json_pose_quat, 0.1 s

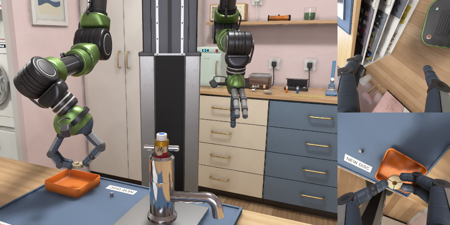R 514 -207 62, -1 4 -100, 17 -98 -4, 22, tips 0 -19 129, 12 19 130, -12 20 130. L 254 220 122, 44 0 -90, -90 0 -44, 126, tips 0 75 145, 12 -74 147, -12 -74 147. Base. Camera 1268 41 375, -97 -3 -22, -3 100 0
{"right": {"position": [0.514, -0.207, 0.062], "rotation": [0.020, -0.996, -0.087, 0.001], "gripper": 0.022, "thumb": [0.000, -0.019, 0.129], "index": [0.012, 0.019, 0.130], "middle": [-0.012, 0.020, 0.130]}, "left": {"position": [0.254, 0.220, 0.122], "rotation": [0.159, -0.689, 0.689, -0.160], "gripper": 0.126, "thumb": [0.000, 0.075, 0.145], "index": [0.012, -0.074, 0.147], "middle": [-0.012, -0.074, 0.147]}, "base": [0.000, 0.000, 0.000]}

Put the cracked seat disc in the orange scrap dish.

{"right": {"position": [0.512, -0.209, 0.042], "rotation": [0.020, -0.996, -0.087, 0.002], "gripper": 0.007, "thumb": [0.000, -0.016, 0.127], "index": [0.012, 0.018, 0.130], "middle": [-0.012, 0.017, 0.130]}, "left": {"rotation": [0.158, -0.689, 0.689, -0.160]}}
